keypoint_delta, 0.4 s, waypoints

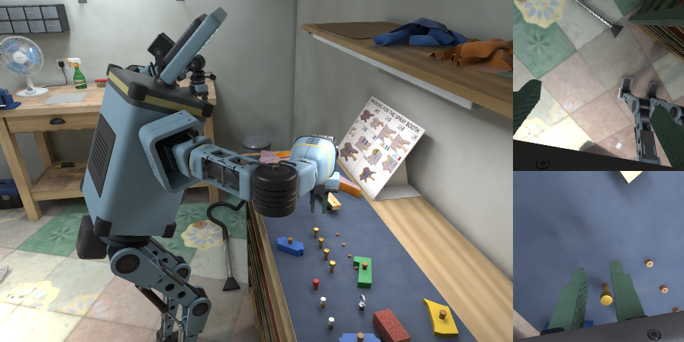R 183 625 943, 2 100 0, 98 -2 -19, 24. L -270 521 1644, 1 100 1, 50 0 -87, 110. Base. Camera 711, -1 46 89, 100 2 0

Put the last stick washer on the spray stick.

R484500401499500504496501494 L500500500500500500500500500 B500500500
